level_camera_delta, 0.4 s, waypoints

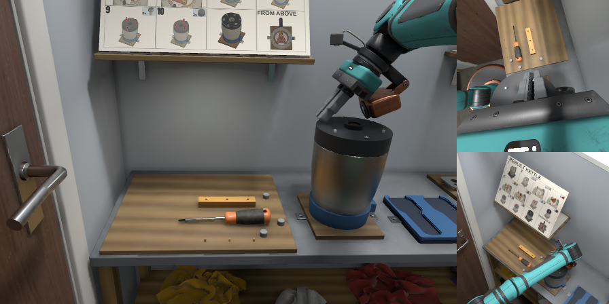R 212 209 680, -57 82 0, -3 -1 100, 7. Base. Camera 451, 1 41 91, 100 -3 0

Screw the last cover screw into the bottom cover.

R501501499498604500493 B500500500
